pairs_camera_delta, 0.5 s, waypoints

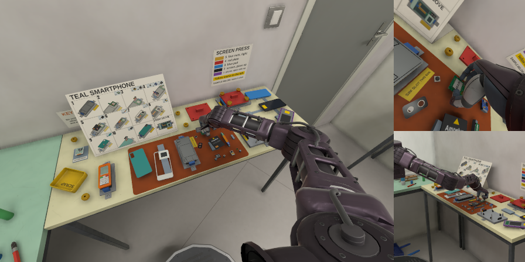R 33 1 763, 0 66 75, -36 -70 62, 14, tips 14 21 91, 14 59 91, 5 37 62, -8 34 56, -18 33 50. Base. Head -20 49. Camera 581, 0 -66 -75

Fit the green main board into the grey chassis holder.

rotation rx=+0.0 ry=-0.4 rz=-0.3 grip=-5 thumb thumb_x=+1 thumb_y=+3 thumb_z=-1 index index_x=+1 index_y=-6 index_z=-1 middle middle_x=+0 middle_y=+0 middle_z=-2 ring ring_x=+0 ring_y=+0 ring_z=-2 little little_x=+0 little_y=+0 little_z=-2 | base forward=-1 left=-1 turn_left=+0.0
